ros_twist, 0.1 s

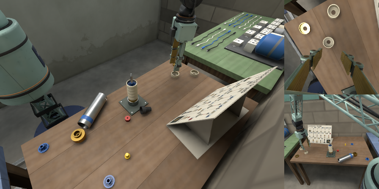R 731 -516 117, -3 1 -100, -56 -83 1, 69. Camera 136 -888 584, 44 50 -74, 75 -67 0

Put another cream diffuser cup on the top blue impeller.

twist: {linear: {x: 0.072, y: 0.003, z: -0.148}, angular: {x: 0.03, y: -0.06, z: -0.09}}
gripper: {position: 0.069}
